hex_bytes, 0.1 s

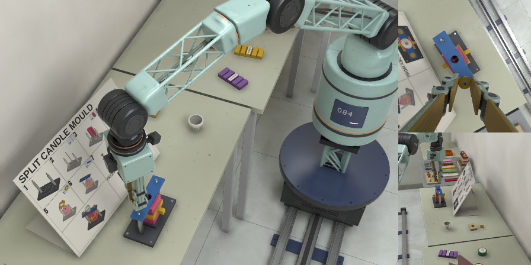R -168 1232 826, 1 100 1, 47 1 -88, 27. Base. Camera 1419, 0 76 65, 100 0 0

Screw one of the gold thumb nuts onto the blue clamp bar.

80180B87D800800800E99800800800
